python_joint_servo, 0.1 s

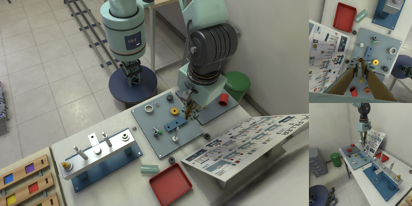R joints 8 43 86 0 51 72, 894 -115 150, 1 1 -100, -99 -17 -1, 8. Torso joints 153. Base. Camera 1126 -412 764, -48 28 -83, 51 86 0
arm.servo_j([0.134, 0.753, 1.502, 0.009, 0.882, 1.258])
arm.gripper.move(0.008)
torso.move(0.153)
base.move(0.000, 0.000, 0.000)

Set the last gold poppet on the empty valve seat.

arm.servo_j([0.188, 0.734, 1.488, -0.004, 0.921, 1.212])
arm.gripper.move(0.006)
